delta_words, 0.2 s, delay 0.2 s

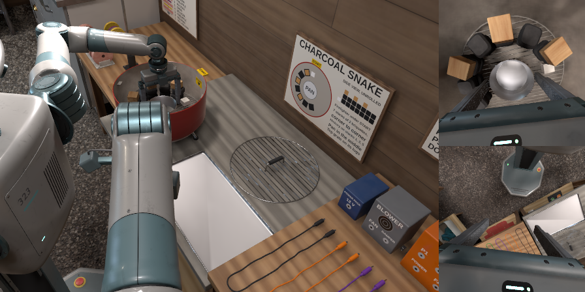R -96 594 377, 0 100 0, 9 0 100, 128. L -203 916 1172, 0 100 -1, 88 1 48, 128. Base. Camera 1034, 2 70 72, 100 -3 0

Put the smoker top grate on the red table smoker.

R right 0 L right 10 up 63 near 4 tipaway 0 B500500500
